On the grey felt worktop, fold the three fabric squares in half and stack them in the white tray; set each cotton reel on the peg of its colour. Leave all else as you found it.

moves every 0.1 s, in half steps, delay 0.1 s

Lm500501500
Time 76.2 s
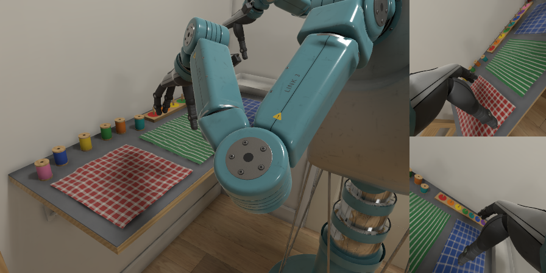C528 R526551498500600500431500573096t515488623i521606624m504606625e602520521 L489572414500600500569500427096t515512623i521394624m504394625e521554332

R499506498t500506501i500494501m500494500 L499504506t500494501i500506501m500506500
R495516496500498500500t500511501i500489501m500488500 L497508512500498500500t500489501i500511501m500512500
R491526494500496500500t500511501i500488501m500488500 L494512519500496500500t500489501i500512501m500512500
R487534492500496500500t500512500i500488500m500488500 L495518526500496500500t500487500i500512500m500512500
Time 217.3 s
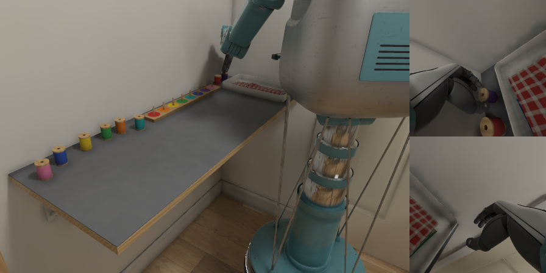C528 R611588565526594522549467581040t515519624i521574625m504574625e654559510 L532600614482598506479502402040t515481624i521426625m504426625e532547517

L500524500
L502514501
hold
hold
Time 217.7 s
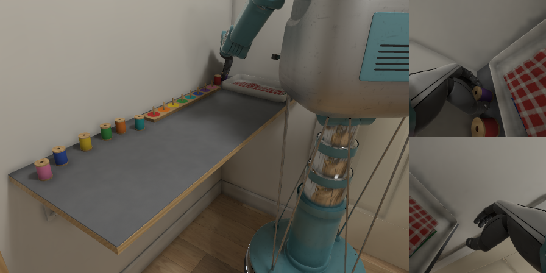C528 R611588565526594522549467581040t515519624i521574625m504574625e654559510 L532605614482598506479502402040t515481624i521426625m504426625e533547517

hold
Lt500495500i500505500m500505500
hold
Li500505500m500505500
Lt500496500i500505500m500505500
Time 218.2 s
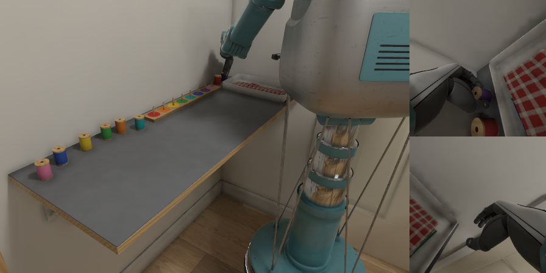C528 R611588565526594522549467581040t515519624i521574625m504574625e654559510 L532604614482598506479502402032t515477624i521430625m504430625e533547517

Lt500496500i500505500m500505500
Lt500501500i500501500m500505500
Lt500499500i500502500m500501500
Lt500495499i500504499
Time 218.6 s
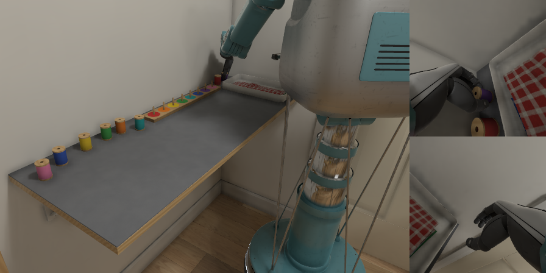C528 R611588565526594522549467581040t515519624i521574625m504574625e654559510 L532604614482598506479502402029t515477625i521432626m504434626e533547517

Lt501490498i500506498m500501499
Lt501492498i500504499
Lt501492499i500505499m500503499
hold
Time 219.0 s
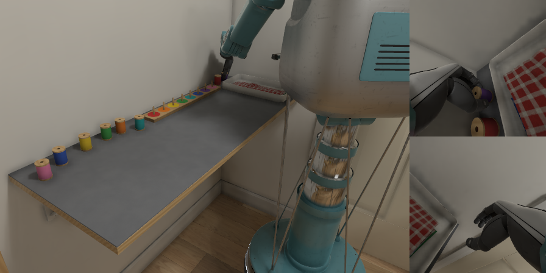C528 R611588565526594522549467581040t515519624i521574625m504574625e654559510 L532605614482598506479502402027t515475624i521433625m504434625e533547517

Li499506499
Lt500492498
hold
hold
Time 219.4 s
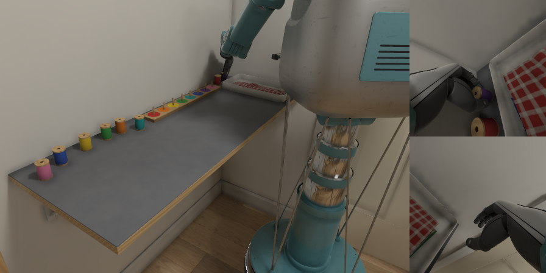C528 R611588565526594522549467581040t515519624i521574625m504574625e654559510 L532604614482598506479502402027t515475624i521433626m504434625e533547517

Lt501491498
hold
L501502502
hold
L500500500
